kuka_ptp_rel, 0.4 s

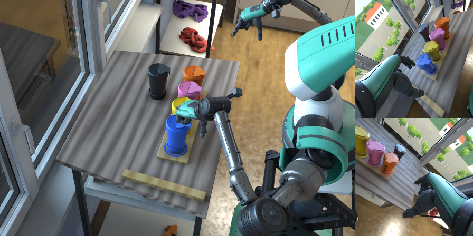R joints 127 114 -75 135 98 -89 19, 337 -388 257, 0 0 -100, 100 4 0, 63, tips 15 -7 124, 15 98 126, 6 44 74, -10 40 66, -22 39 59. L joints 117 68 -79 126 98 -71 25, 440 133 248, -2 -5 -100, -79 62 -2, 76, tips 15 -1 125, 24 -92 126, 6 -92 125, -10 -40 66, -21 -39 59. Torso joints 181. Base. Camera 312 1131 1333, 12 -68 -72, -97 -23 5

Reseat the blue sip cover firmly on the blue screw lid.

R: PTP_REL {A1 -2.19, A2 -9.78, A3 -2.83, A4 3.00, A5 3.01, A6 7.34, A7 -1.04}
R: GRIP(37.1)
R: SET_thumb({thumb_x 0.1, thumb_y 12.8, thumb_z -0.1})
R: SET_index({index_x 0.0, index_y -12.0, index_z -0.1})
L: PTP_REL {A1 -10.90, A2 5.01, A3 -5.11, A4 -5.04, A5 9.21, A6 22.42, A7 1.91}
L: GRIP(96.0)
L: SET_thumb({thumb_x 0.0, thumb_y 5.5, thumb_z -1.0})
L: SET_index({index_x 0.0, index_y -5.5, index_z -0.9})
L: SET_middle({middle_x 0.0, middle_y -5.2, middle_z 0.1})
